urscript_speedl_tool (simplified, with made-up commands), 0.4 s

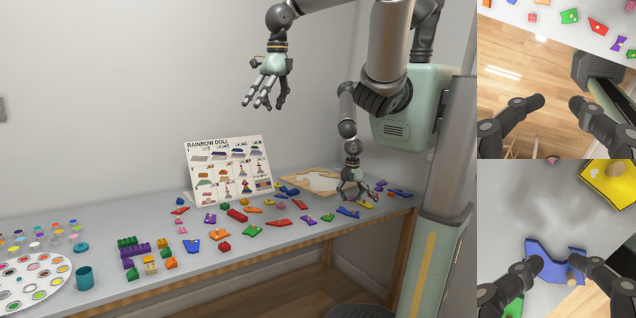R 508 551 1221, 7 100 -2, 95 -7 -31, 24, tips 0 -22 144, 23 102 130, 0 19 146, -23 102 130. L 109 111 903, 0 100 0, 73 0 68, 24, tips 0 22 145, 23 -100 131, 0 -20 146, -23 -100 131. Base. Camera 608, 1 30 95, 100 -3 0

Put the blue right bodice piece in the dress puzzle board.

right: speedl(in_tool([-0.020, 0.007, -0.003, 0.00, 0.00, 0.00]), a=5)
right: rq_move(207)
right: set_thumb([0.000, 0.000, 0.000])
right: set_index([0.000, 0.000, 0.000])
right: set_middle([0.000, 0.000, 0.000])
right: set_ring([0.000, 0.000, 0.000])
left: speedl(in_tool([0.000, 0.000, 0.000, 0.00, 0.00, 0.00]), a=5)
left: rq_move(207)
left: set_thumb([0.000, 0.000, 0.000])
left: set_index([0.000, 0.000, 0.000])
left: set_middle([0.000, 0.000, 0.000])
left: set_ring([0.000, 0.000, 0.000])
set_base([0.000, 0.000, 0.000])
